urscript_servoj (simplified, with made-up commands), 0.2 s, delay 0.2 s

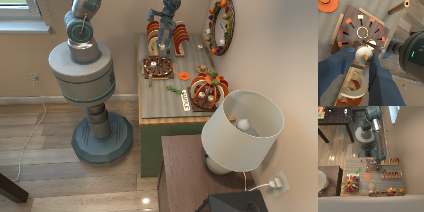R joints -18 31 110 -8 56 -76, 459 109 1006, -23 -20 -95, -96 -13 26, 34. Torso joints 256. Base. Camera 321 -988 1755, 10 63 -77, 99 -8 6
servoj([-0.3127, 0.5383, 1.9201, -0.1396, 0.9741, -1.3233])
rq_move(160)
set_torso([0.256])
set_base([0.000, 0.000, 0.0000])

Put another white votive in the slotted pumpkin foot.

servoj([-0.3145, 0.7208, 1.9385, -0.1656, 0.7682, -1.2832])
rq_move(188)
